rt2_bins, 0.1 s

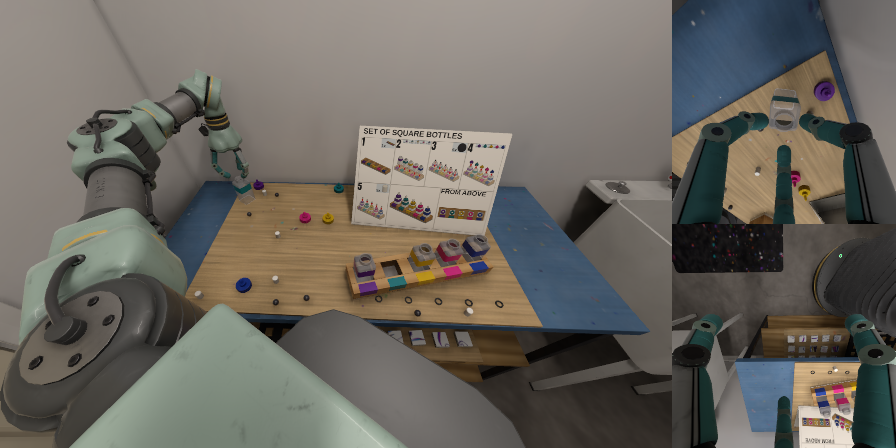R 334 -419 279, 0 0 -100, 0 100 0, 142, tips 0 -82 147, 71 41 147, -71 41 147. L 448 658 134, 0 0 -100, 85 52 0, 42, tips 0 29 146, 25 -14 147, -25 -14 146. Base. Head 32 47. Camera 92 43 558, 57 37 -73, 54 -84 0

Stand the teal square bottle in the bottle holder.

0 128 128 128 128 128 128 0 128 128 128 128 128 128 128 128 128 128 127 128 128 128 128 181 128 128 128 128 128 128 128 128 128 128 128 128 128 128
